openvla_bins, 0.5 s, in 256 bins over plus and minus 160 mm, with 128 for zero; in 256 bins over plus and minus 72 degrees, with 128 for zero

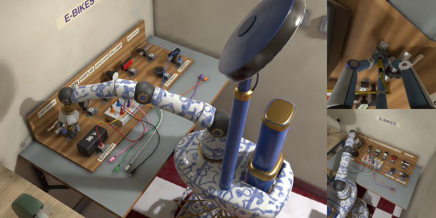R -439 93 1759, -15 59 79, -83 -51 23, 8, tips 0 -16 146, 8 5 144, -9 5 145. Base. Camera 1387, -1 -69 -72

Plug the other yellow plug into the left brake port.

128 132 133 128 128 128 0 128 128 128 128 128 128 128 128 128 128 128 128
